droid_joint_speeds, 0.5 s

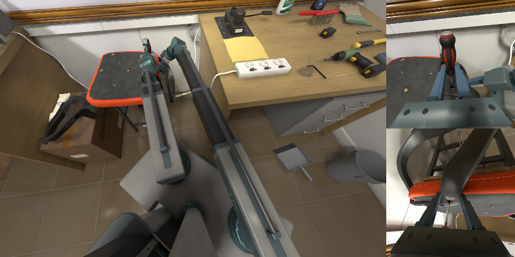R joints -54 233 238 36 -66 -65, 508 692 592, -20 64 -74, -94 -35 -4, 47. L joints 53 44 45 16 -21 163, 494 727 686, 64 69 -35, 73 -68 0, 20. Torso joints 280. Camera 12 39 1211, 36 27 -89, 59 -81 0

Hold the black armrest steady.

[0.00, 0.000, 0.000, 0.00, 0.00, 0.00, 0.53, 0.02, 0.002, 0.002, 0.12, -0.04, -0.13, 1.00, 0.000]
